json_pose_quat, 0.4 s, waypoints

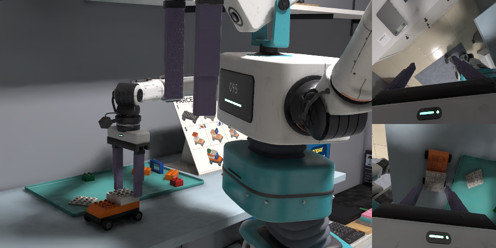R 333 -287 80, 0 0 -100, 48 -87 0, 74. L 372 427 428, 0 0 -100, 0 -100 0, 128. Base. Camera 537 1010 507, -26 -95 -18, -96 27 2
{"right": {"position": [0.333, -0.287, 0.080], "rotation": [0.000, -0.968, -0.250, -0.001], "gripper": 0.074}, "left": {"position": [0.372, 0.427, 0.428], "rotation": [0.000, 1.000, 0.001, 0.001], "gripper": 0.128}, "base": [0.000, 0.000, 0.000]}

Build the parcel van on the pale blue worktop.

{"right": {"position": [0.317, -0.346, 0.117], "rotation": [0.000, -0.958, -0.285, -0.002], "gripper": 0.078}}
